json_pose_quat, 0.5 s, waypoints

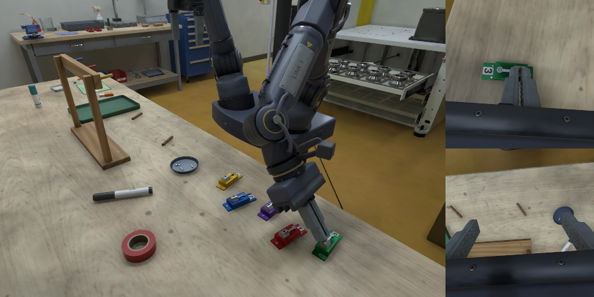R 376 -17 309, 0 0 -100, 0 100 0, 110. L 472 537 40, -7 63 -78, 99 11 0, 3. Camera 843 700 434, -55 -66 -50, -77 64 -1
{"right": {"position": [0.376, -0.017, 0.309], "rotation": [0.001, 0.000, -1.000, 0.000], "gripper": 0.110}, "left": {"position": [0.472, 0.537, 0.040], "rotation": [0.250, -0.628, -0.702, -0.224], "gripper": 0.003}}

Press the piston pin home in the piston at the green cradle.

{"right": {"position": [0.378, -0.016, 0.309], "rotation": [0.001, 0.000, -1.000, 0.001]}, "left": {"position": [0.473, 0.538, 0.040], "rotation": [0.253, -0.628, -0.700, -0.224], "gripper": 0.004}}
